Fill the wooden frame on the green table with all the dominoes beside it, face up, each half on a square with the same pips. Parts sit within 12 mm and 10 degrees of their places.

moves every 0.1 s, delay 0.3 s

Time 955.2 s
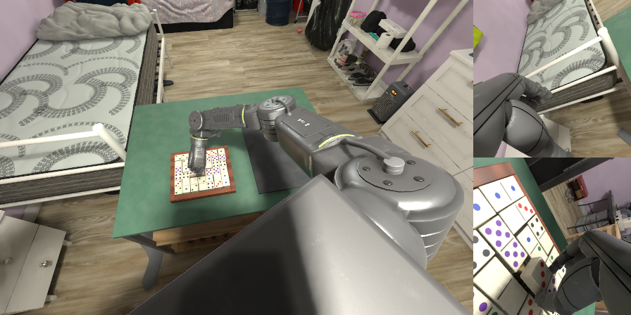C557 R463663338464593493518500402014t512522604i512558605m506537553r492536547l482535543e529586332 L373573257500600500557500418081t513510603i518411604m503410605r489410602l476412586e391551165 E465557

R501505499t500503500i500497500
R501504499t500499500i500501500
Rt500499500
Rt500498500i500502500
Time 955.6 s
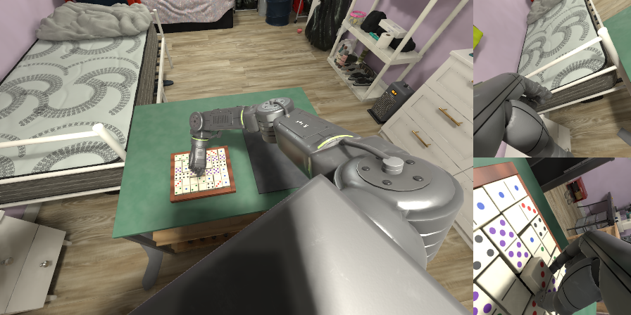C557 R463664338464593493519500402014t512521604i513559605m506537553r492536547l482535543e528588331 L373573257500600500557500418081t513510603i518411604m503410605r489410602l476412586e391551165 E465557

Rt500498500i500502500
Rt500498500i500502500
Rt500497500i500501500m500499504r500500503l500500501
R501497500t501498500m500500505r500499503l500499504
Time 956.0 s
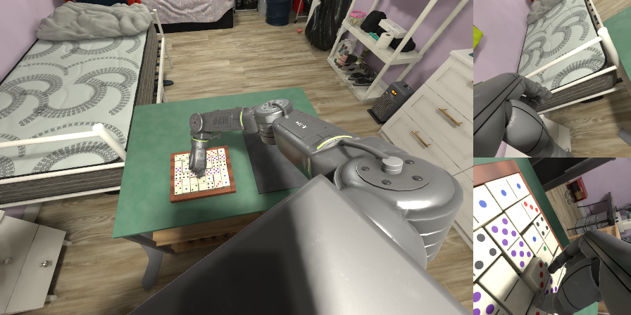C557 R463665337464593493519500402018t512519604i512562605m506537553r492536547l482535543e528588331 L373573257500600500557500418081t513510603i518411604m503410605r489410602l476412586e391551165 E465557

R501484500t501498500m500500505r500498506
R501470501500501500500m500500505r500500504l500499502
R498464504500507500500m499500504r500500503l500500501
R494465509500515500500t500497500i500503500r500500503l501499503
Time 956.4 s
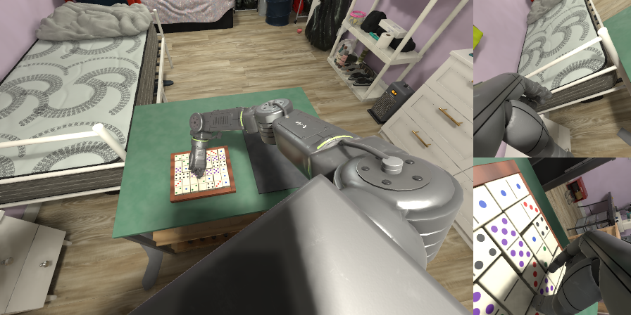C557 R463662338464593493519500402021t512516604i512562605m506537558r492534552l482534547e528587332 L373573257500600500557500418081t513510603i518411604m503410605r489410602l476412586e391551165 E465557

R489460517500526500500t500492500i500508500m500500502r500500502e519481511
R484453523500534500500t500487500i500513500e522476511
R482449525500538501500t500484500i500516500r500500501l500500501e522474511
R483451523499536501500t500485500i500515500e520476508
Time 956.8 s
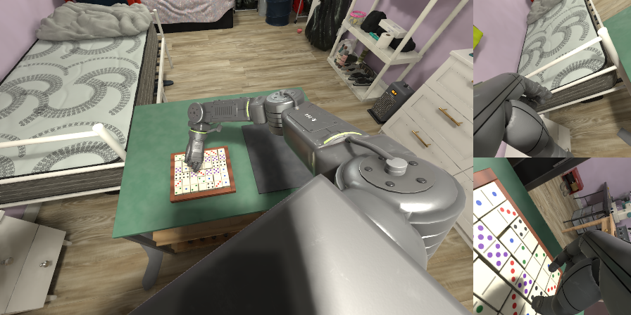C557 R460649342464593501499500400029t512511605i512568605m505537562r492534555l482532549e535581335 L373573257500600500557500418081t513510603i518411604m503410605r489410602l476412586e391551165 E465557

R486459519499530501500t500490500e514480506
R490469514499523501500
R494481508500513501500
hold
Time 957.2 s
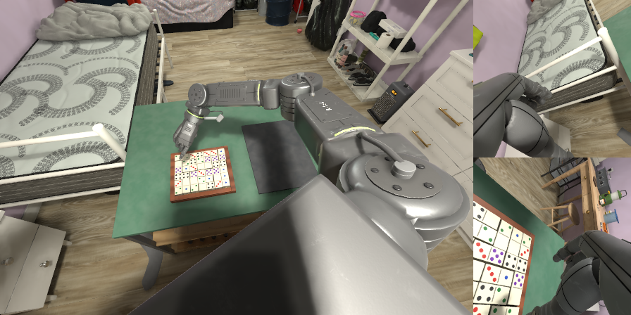C557 R454634350467593515459500409054t512494605i512585605m505537563r492534556l482533550e541573339 L373573257500600500557500418081t513510603i518411604m503410605r489410602l476412586e390551165 E465557

hold
hold
R501500500500500500500
hold
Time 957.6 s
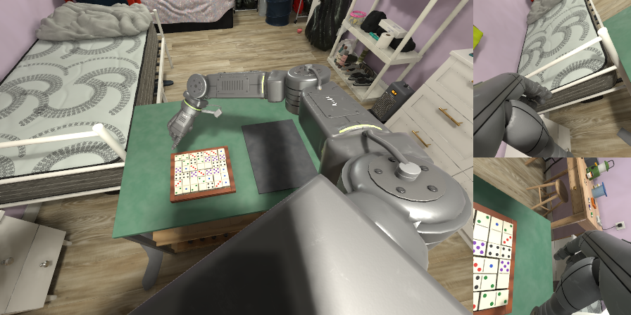C557 R453630352468593518451500413055t512494605i512585605m505537563r492534556l482533550e543571340 L373573257500600500557500418081t513510603i518411604m503410605r489410602l476412586e391551165 E465557

hold
hold
hold
hold
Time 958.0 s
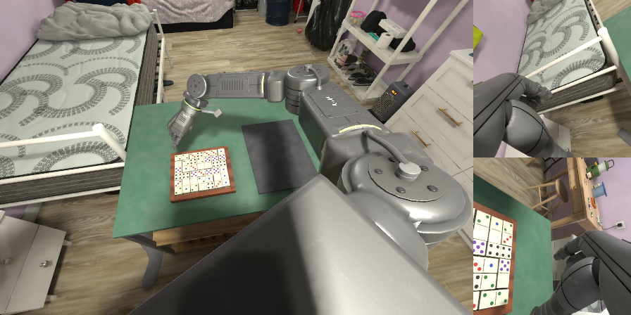C557 R453630352468593518451500413055t512494604i512585605m505537563r492534556l482533550e543571340 L373573257500600500557500418081t513510603i518411604m503410605r489410602l476412586e391551165 E465557

hold
hold
hold
hold
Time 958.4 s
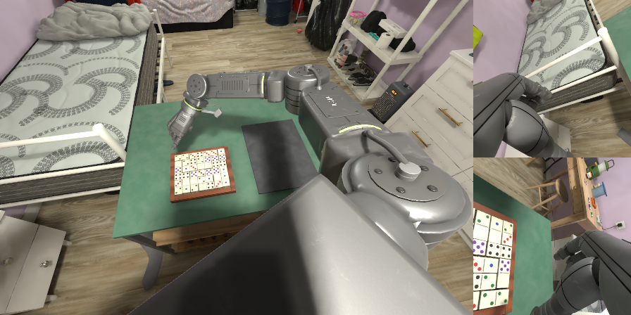C557 R453630352468593518451500413055t512494604i512585605m505537563r492534556l482533550e543571340 L373573257500600500557500418081t513510603i518411604m503410605r489410602l476412586e391551165 E465557

done
